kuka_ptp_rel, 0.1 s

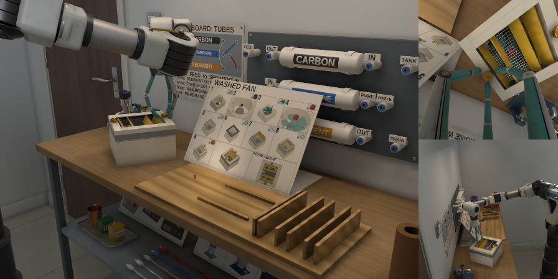R joints 65 42 -60 78 -111 98 140, 597 -235 138, -1 0 -100, 35 94 0, 39, tips 0 -26 200, 22 13 200, -24 12 200. Torso joints 479. Base. Camera -600 -951 513, 86 39 -32, 41 -91 -1

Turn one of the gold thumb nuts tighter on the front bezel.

PTP_REL {A1 0.03, A2 0.03, A3 -0.05, A4 0.01, A5 0.04, A6 -0.02, A7 -0.68}
GRIP(39.0)
SET_middle({middle_x -0.3, middle_y 0.9, middle_z -0.1})
